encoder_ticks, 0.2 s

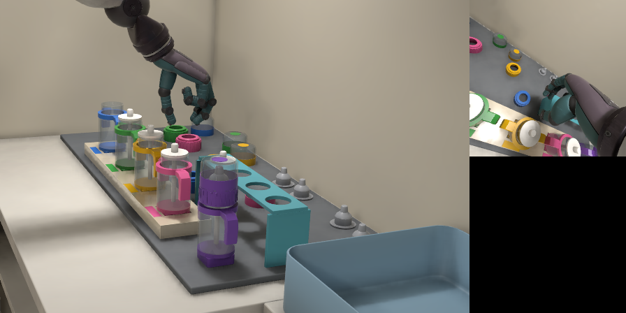R joints 28 23 24 97 -9 25 2, 607 -45 966, 0 4 -100, 100 -4 0, 30, tips 15 24 124, 23 69 125, 7 69 125, -10 41 64, -22 40 58. Torso joints 598. Base. Camera 102 -1340 1315, 41 87 -29, 91 -41 4
2363,2308,2323,3153,1951,2331,2066,30,15,24,124,23,69,125,7,69,125,-10,41,64,-22,40,58,598,0,0,2048

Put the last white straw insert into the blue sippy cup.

2408,2380,2323,3070,1947,2353,1995,30,15,23,124,24,70,125,7,69,125,-10,41,66,-21,40,59,598,0,0,2048
